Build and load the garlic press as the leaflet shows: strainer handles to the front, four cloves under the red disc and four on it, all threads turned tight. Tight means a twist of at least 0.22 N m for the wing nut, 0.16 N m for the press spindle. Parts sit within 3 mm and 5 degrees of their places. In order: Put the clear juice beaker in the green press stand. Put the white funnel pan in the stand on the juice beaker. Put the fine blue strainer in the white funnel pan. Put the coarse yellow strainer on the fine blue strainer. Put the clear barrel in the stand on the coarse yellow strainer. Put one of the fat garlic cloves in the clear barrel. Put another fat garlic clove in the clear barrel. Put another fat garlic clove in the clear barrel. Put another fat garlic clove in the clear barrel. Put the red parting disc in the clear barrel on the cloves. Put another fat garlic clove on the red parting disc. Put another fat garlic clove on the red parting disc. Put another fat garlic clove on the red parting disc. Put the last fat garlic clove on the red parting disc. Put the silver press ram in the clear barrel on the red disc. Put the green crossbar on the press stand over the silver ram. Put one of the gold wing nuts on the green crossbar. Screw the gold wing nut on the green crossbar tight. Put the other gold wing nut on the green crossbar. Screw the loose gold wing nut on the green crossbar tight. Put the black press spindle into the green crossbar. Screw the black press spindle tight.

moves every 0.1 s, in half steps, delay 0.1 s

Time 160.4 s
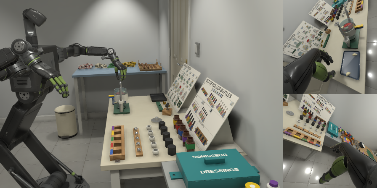C516 R411572507500600500598500483096t515488623i521606624m504606625r487607622l472604602e321556495 L461610734500600499427500568025t515473624i524433625m506433625r490460566l479461559e371553759

L498592514502496498500
L499580506
L498562502
L498532500
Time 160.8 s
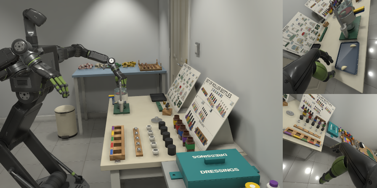C516 R411572507500600500598500483096t515488623i521606624m504606625r487607622l472604602e321556495 L461628737500600500425500566025t515473624i524433625m506433625r490460566l479461559e374554758

L498508500
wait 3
L500498498
hold
L500498498
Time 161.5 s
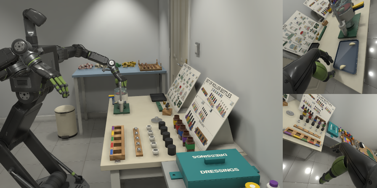C516 R411572507500600500598500483096t515488623i521606624m504606625r487607622l472604602e322556495 L461631737500600500425501567025t515473624i524433625m506433625r490460566l479461559e375554758

L500498498
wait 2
L492512487500504500500
L486526476500510500500
L486534474502512500500
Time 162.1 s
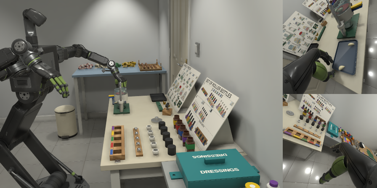C516 R411572507500600500598500483096t515488623i521606624m504606625r487607622l472604602e322556495 L460633735500600500427501568025t515473624i524433625m506433625r490460566l479461559e375554758

L487534478502510500500
L492532487500506500500
L497526493
L503516490
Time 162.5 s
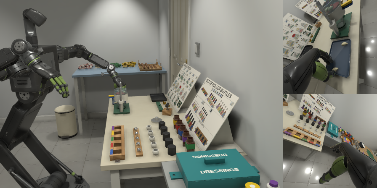C516 R411572507500600500598500483096t515488623i521606624m504606625r487607622l472604602e322556495 L458640731500600500431500573025t515473624i524433625m506433625r490460566l479461559e378555757

L512506486
L510502489
L502504498
L498506502
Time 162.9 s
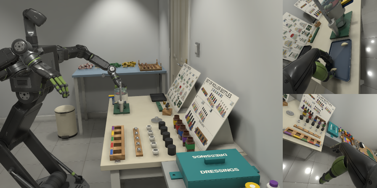C516 R411572507500600500598500483096t515488623i521606624m504606625r487607622l472604602e321556495 L460642729500600500431500573025t515473624i524433625m506433625r490460566l479461559e381555756

L498508502t500494500i500505500m500505500
hold
L498502500i500506500m500505500e506496501
Lt500496500i500506500m500505500e506496501
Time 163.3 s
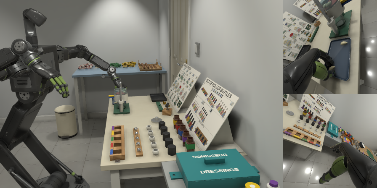C516 R411572507500600500598500483096t515488623i521606624m504606625r487607622l472604602e322556495 L459644729500600500431500573016t515468624i524437626m506437625r490460566l479461559e382556756

Lt500496500i500506500m500505500
Lt500496500i500506500m500505500
Lt500501500i500506500m500501500
Lt500501500i500506500
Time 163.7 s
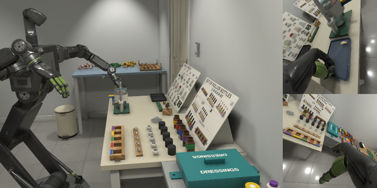C516 R411572507500600500598500483096t515488623i521606624m504606625r487607622l472604602e321556495 L459644729500600500431501573008t515466625i524444626m506441626r490460566l479461559e382555756

Lt500495499i499502499m500503499
Lt501489497i499501498m500505498r500500498l500499498
Lt501489497r500500497l501500497
L500498500t501490497i499503499m499506498l501500497
